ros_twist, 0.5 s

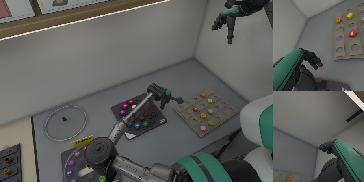R 570 -132 424, 0 0 -100, 100 0 0, 96, tips 15 -12 123, 21 106 124, 4 106 125, -13 107 122, -28 104 102. L 523 113 82, 1 0 -100, -75 66 0, 34, tips 15 -22 124, 24 -71 125, 7 -72 125, -10 -40 66, -21 -39 60. Base. Camera -14 377 821, 66 -14 -73, -24 -97 -3

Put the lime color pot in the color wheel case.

right_twist: {linear: {x: 0.000, y: 0.000, z: 0.000}, angular: {x: 0.00, y: 0.00, z: 0.00}}
right_gripper: {position: 0.096}
right_thumb: {thumb_x: 0.000, thumb_y: 0.000, thumb_z: 0.000}
right_index: {index_x: 0.000, index_y: 0.000, index_z: 0.000}
right_middle: {middle_x: 0.000, middle_y: 0.000, middle_z: 0.000}
right_ring: {ring_x: 0.000, ring_y: 0.000, ring_z: 0.000}
right_little: {little_x: 0.000, little_y: 0.000, little_z: 0.000}
left_twist: {linear: {x: -0.126, y: -0.187, z: -0.011}, angular: {x: 0.00, y: 0.00, z: 0.02}}
left_gripper: {position: 0.035}
left_thumb: {thumb_x: 0.000, thumb_y: 0.000, thumb_z: 0.000}
left_index: {index_x: 0.000, index_y: 0.000, index_z: 0.000}
left_middle: {middle_x: 0.000, middle_y: 0.000, middle_z: 0.000}
left_ring: {ring_x: 0.000, ring_y: 0.000, ring_z: 0.000}
left_little: {little_x: 0.000, little_y: 0.000, little_z: 0.000}
cmd_vel: {linear: {x: 0.000, y: 0.000}, angular: {z: 0.000}}
